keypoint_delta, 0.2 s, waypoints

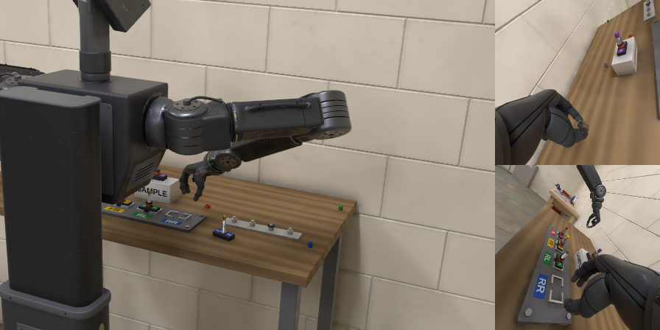R -117 615 1591, -15 98 15, -68 -21 71, 28, tips 13 19 104, 20 59 105, 6 59 105, -8 34 56, -18 33 50. L -477 574 1896, 0 100 1, -87 0 -49, 2, tips 12 -29 104, 14 -51 105, 6 -37 54, -8 -34 49, -18 -34 44. Base. Camera 1567, 2 31 95, 100 -5 0

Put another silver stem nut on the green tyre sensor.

R500500500503500497497498503t500500500m500501501r500500500l501500499 L579460421506500500498500496t501490497i501510497m500499499r500498499l500499499 B500499500
